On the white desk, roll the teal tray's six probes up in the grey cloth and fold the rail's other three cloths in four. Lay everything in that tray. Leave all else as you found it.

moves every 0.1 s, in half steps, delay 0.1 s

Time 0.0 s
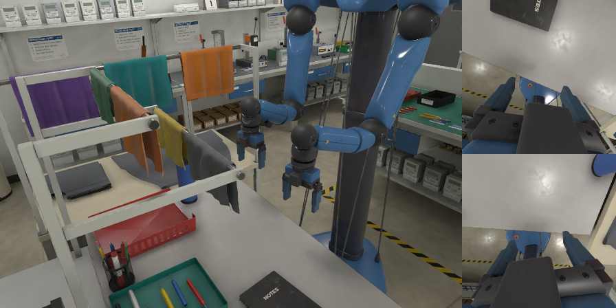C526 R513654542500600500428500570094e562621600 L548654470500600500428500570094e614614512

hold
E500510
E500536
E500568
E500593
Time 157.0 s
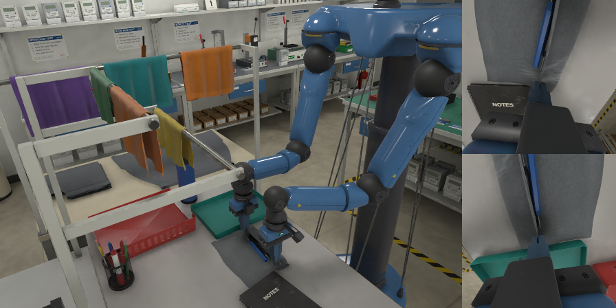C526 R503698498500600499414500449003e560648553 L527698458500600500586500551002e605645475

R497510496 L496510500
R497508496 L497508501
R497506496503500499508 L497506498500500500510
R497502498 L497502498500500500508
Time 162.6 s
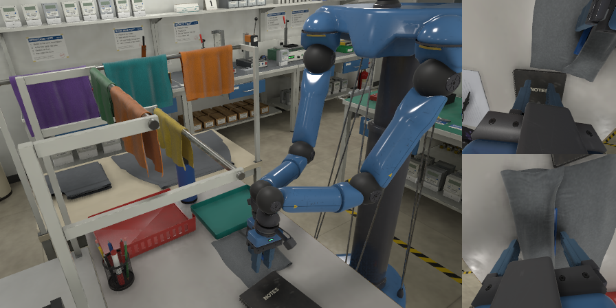C526 R518705480500600500416500445085e562647546 L514688439488599493585514551033e596640468

hold
hold
hold
R500500500500500500496
R500500500500502500500
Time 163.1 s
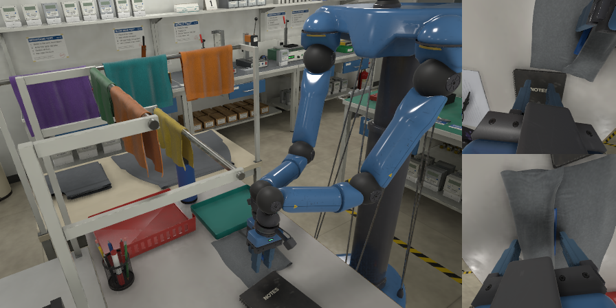C526 R518705480500600500416500445078e562647546 L514688439488599493585514551033e596640468

R500498500500502500496
R503498502
R505500503499500502496
R505500503
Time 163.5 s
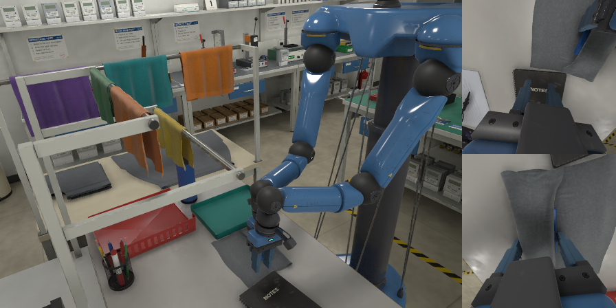C526 R518705480500600500416500446070e562647546 L514688439488599493585514551033e596640468

R503500502500500500496
R503500502
R505500503500500500496
R505498503
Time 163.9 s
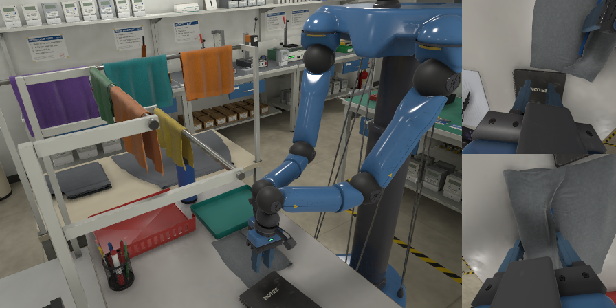C526 R519705480500600500416500446062e563648547 L514688439488599493585514551033e596640468

R505498503500500500496
hold
R503500502500500500496
R505500503
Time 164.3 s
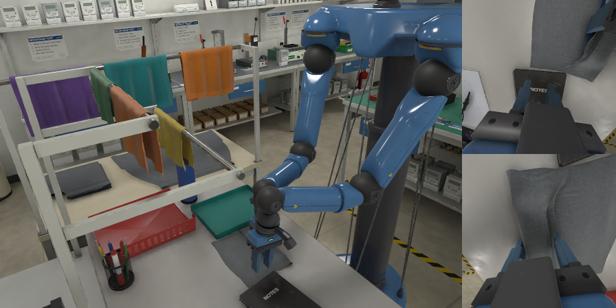C526 R520705481500600500416500446055e564648548 L514688439488599493585514551033e596640468

R505500503500500500496
R505500503
R505500503500500500496
hold
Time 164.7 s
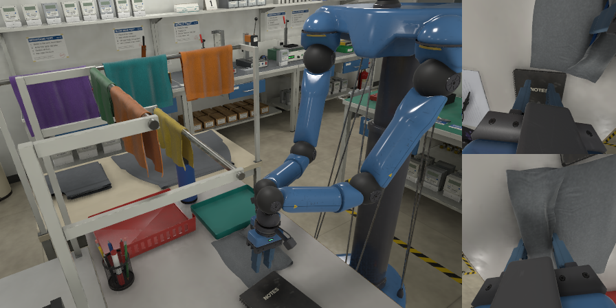C526 R521705482500600500416500446047e565648549 L514688439488599493585514551033e596640468

R502498501500500500496
R502498501
hold
hold
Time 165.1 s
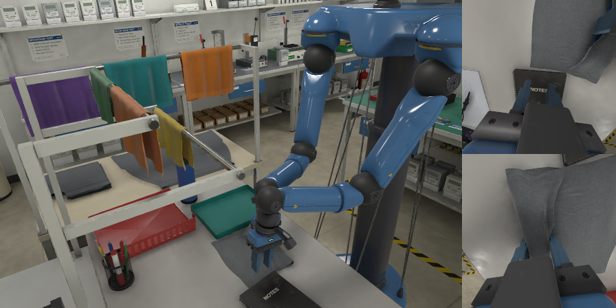C526 R522705482500600500416500446043e565648549 L514688439488599493585514551033e596640468

hold
R497500501501498498504
R497500501501498498508
R496498500
R497498498500500500512
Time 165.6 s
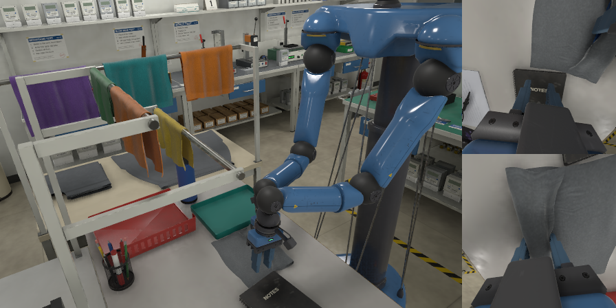C526 R521705482500600500416501445043e564648549 L514688439488599493585514551033e596640468

R497500498
R497500498500500500505
R497500498
R497500498500500500503
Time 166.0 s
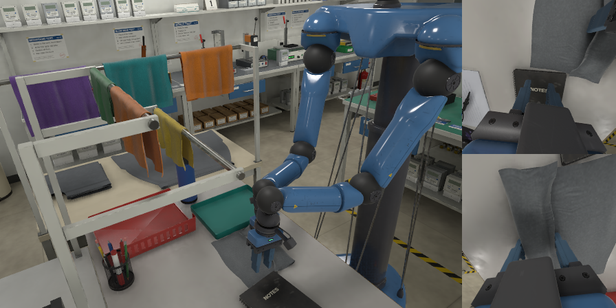C526 R520705481500600500416501445060e564648548 L514688439488599493585514551033e596640468

R497498498
R497498498500500500503
hold
hold
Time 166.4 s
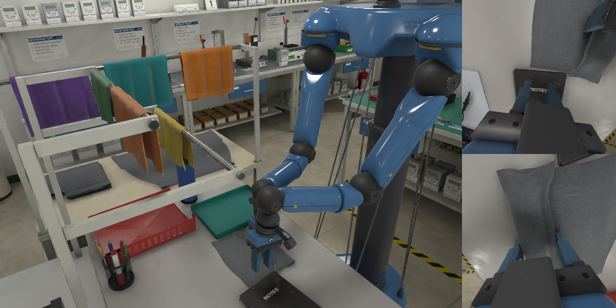C526 R520705481501600501416501445066e563648548 L514688439488599493585514551033e596640468

hold
R502496501
R502494501
R500490500500500500503
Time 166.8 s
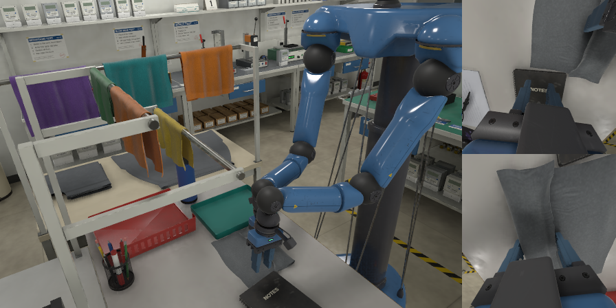C526 R520705481501600500416501445066e563648548 L514688439488599493585514551033e596640468

R500482500
R500474500
R500470500
R500464500
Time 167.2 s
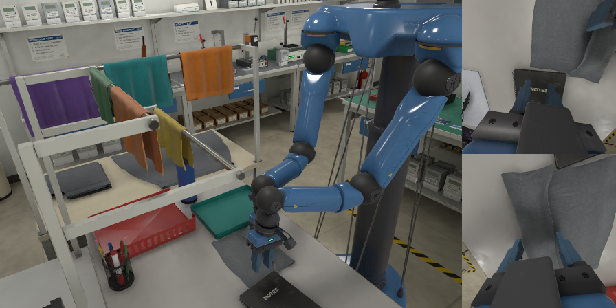C526 R520700481501600500416501445069e563648548 L514688439488599493585514551033e596640468

R500460500
R500460500
R500474500
hold
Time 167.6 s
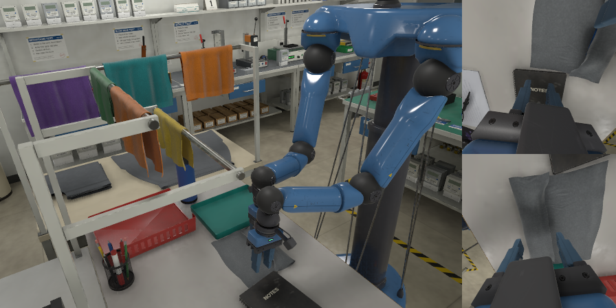C526 R520692481500600500416501445069e563647547 L514688439488599493585514551033e596640468

hold
R500500500
R497498501500500500495
R479498504 L494502503
R459498507499502502490 L486508508501500498500
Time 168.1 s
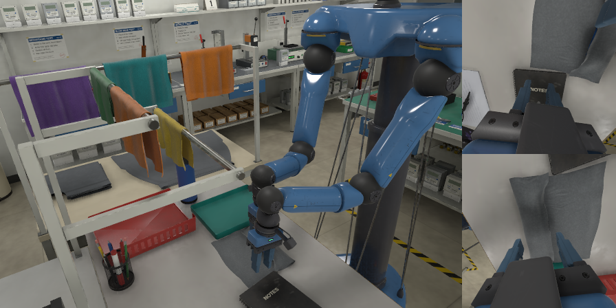C526 R519692481501600500416501445069e563647546 L514688439488599493585514551033e596640468

R450498507 L483510509502500497500
R450498507500502500492 L482510508503500495500
R455498507 L483510506
R458498506500502500495 L486510508502502497500
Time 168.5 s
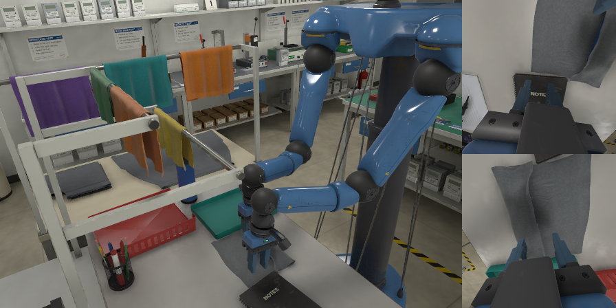C526 R510691483500600500416500447054e558646545 L511690440491599494585511551033e592637468

R458498506499502502500 L489510508502500497500
R459498505499502502496 L489510508502500497500
R461500504 L487510507502500497500
R462500502500502500497 L490512506502500497500
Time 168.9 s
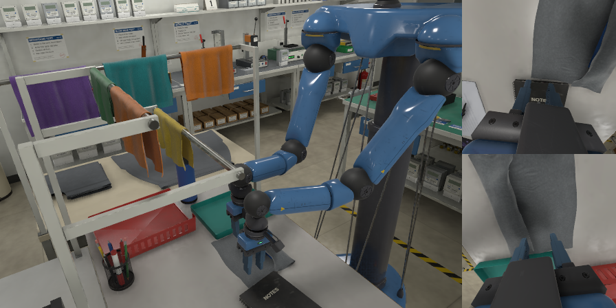C526 R500691484500600500415500448045e553644543 L508692442493600496586508551033e588635468

R465500501 L491512504502500497500
R468504500 L493512505
R468508500 L492510507501500498500
R468512500499500502495 L492512507502500497500
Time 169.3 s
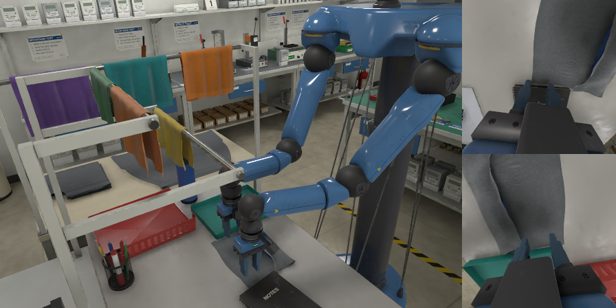C526 R492692484500600500414500448042e548641541 L506695443496600497586505551033e585632467

R470514500 L491512504
R470518500500500500497 L494512503501500498500
R470520500 L495512504501500498500
R473522499 L495514504501500498500
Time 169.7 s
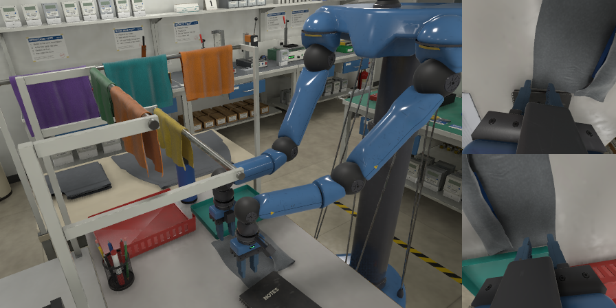C526 R485695484500600500414500448034e544638539 L504698444498600498586503551033e581629467

R477524496 L495514504501500498500
R479524497 L496512503501500498500
R487514499 L499508502501500498500
R496504500500500500497
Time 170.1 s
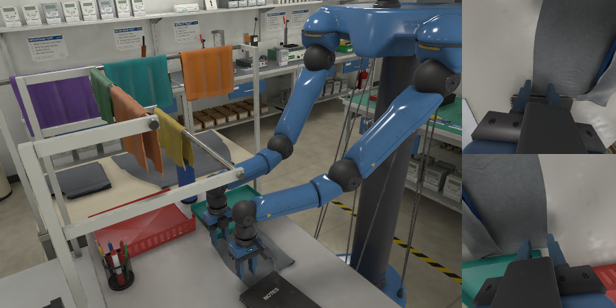C526 R480701483500600500414500448034e539635537 L503701445500600499586501551033e579627466

L500498500
hold
hold
hold
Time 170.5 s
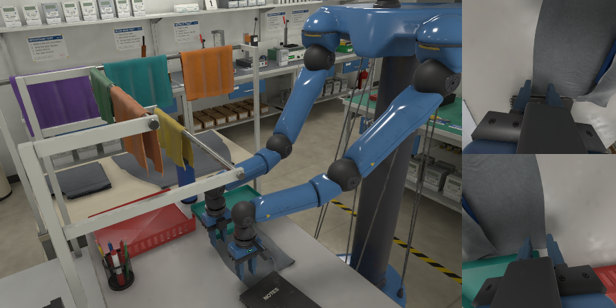C526 R479701483500600500414500448031e539634536 L503701445500600499586500551033e578626466

hold
R498504499 L498504499
R497510498 L498510499500500500497
R495512497 L498512499
R495512497 L498514499
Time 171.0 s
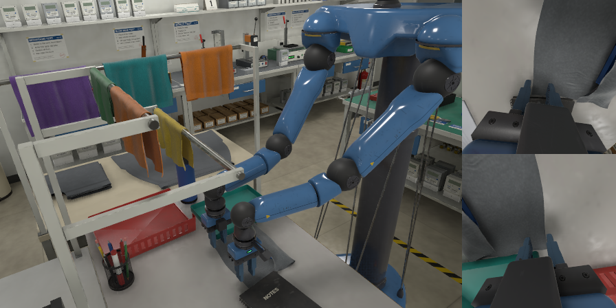C526 R479702483500600500414500448031e538634536 L502702445500600499586501551033e577625466

R495512497 L498512499502500501500
R497510498 L498510499
R498506499
hold
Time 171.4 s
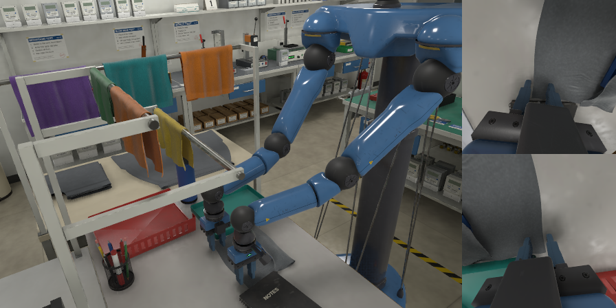C526 R478705483500600500414500448031e537632535 L502705444500600500586500551030e576624465

hold
hold
hold
L500500500
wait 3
R500500500 L500502500
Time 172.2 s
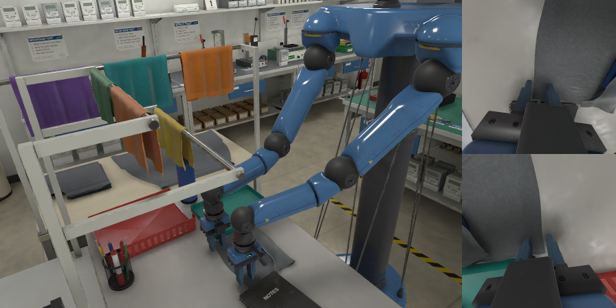C526 R478705483500600500414500448031e537632535 L502705444500600500586500551030e576623465

R500502500
R500502500 L500502500
R500502500 L502502501
L502502501
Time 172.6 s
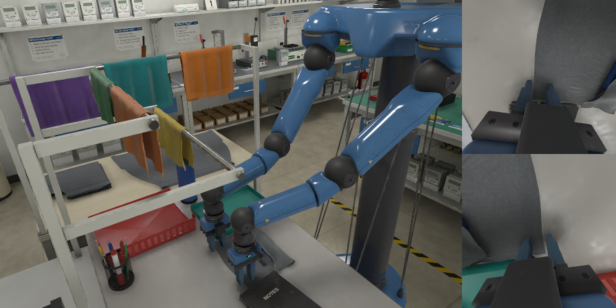C526 R478706482500600500414500448032e537632535 L502706444499600500586500551030e575623465

R502504501500500500495 L502502501501498498496
L502504501
R503504502500500500491 L502504501500500500492
hold
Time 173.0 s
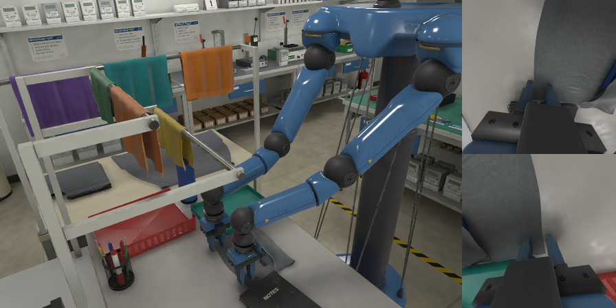C526 R478706483500600500414500448025e537632535 L502706445500600500586500552022e575622465

R503504502500500500497 L503502502500500500497
R503504502 L503504502
R503504502500500500496 L503504502500500500496
R505504503
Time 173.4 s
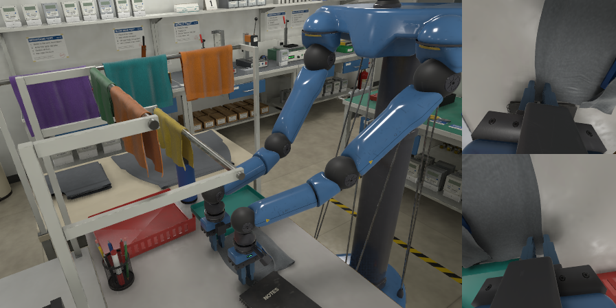C526 R478706483500600500414500448016e537633535 L502706445500600500586500552016e576623465

R505506503500500500495 L503504502500500500495
R504506505 L503502502
R504506505500500500497 L503502502500500500497
L503502502
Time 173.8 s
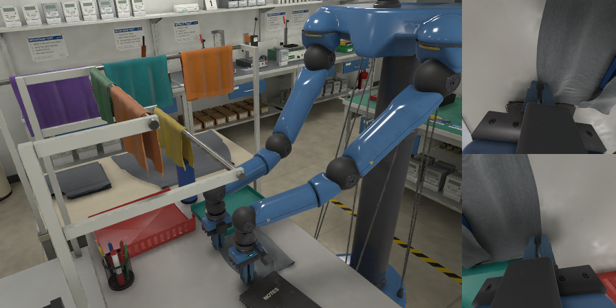C526 R479706483499600500414499448008e538634536 L503706445500600500586500551009e577625466

R503504502501500498497 L504504500500500500497
R505506503 L504504500
L504504500
R504504505 L503504502
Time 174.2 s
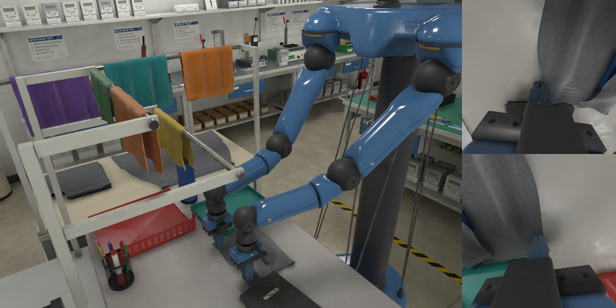C526 R480706483500600500414500448000e538634536 L504706446500600500586500551002e578626466

R504506505 L503504502
hold
L503502499
hold
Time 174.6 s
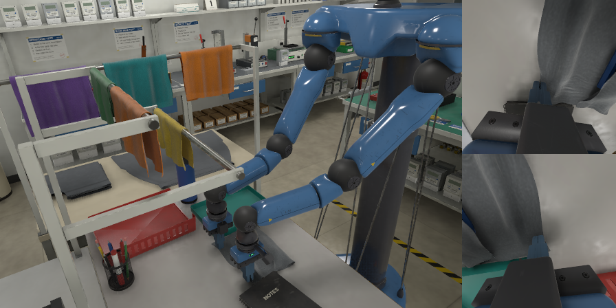C526 R480706484500600500414500448000e539634536 L504706446500600500586500551002e578626466

hold
R499496502501500498500
R497492501505502496511
hold
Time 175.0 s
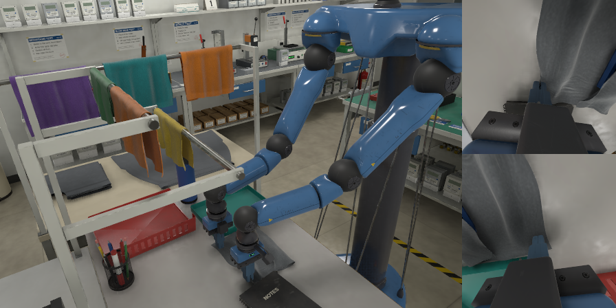C526 R480705484501600500414501449000e539634536 L504706446500600500586500551002e579627466

R497496498502500497522
R497498498502500497500 L502502501
R495498497502500497529
R497500498502500497500
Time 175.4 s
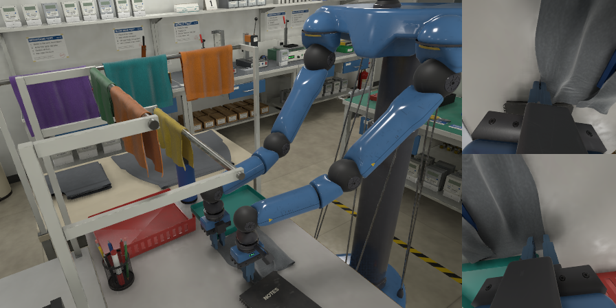C526 R479705483503600502414504449026e536632534 L504706446500600500586500551002e579627466

R497500498502500497500
R497500498
R498504499
R500506500
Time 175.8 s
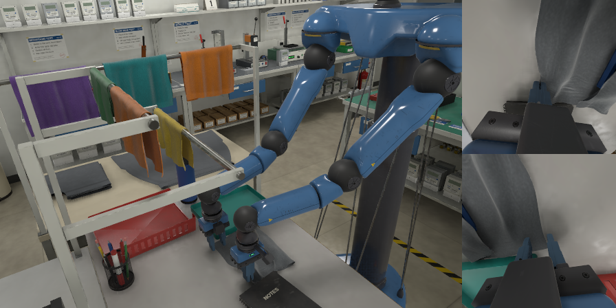C526 R478705483505600503414506449033e534629533 L504706446500600500586500551002e579627466

R500506500
R500504500
hold
hold
hold
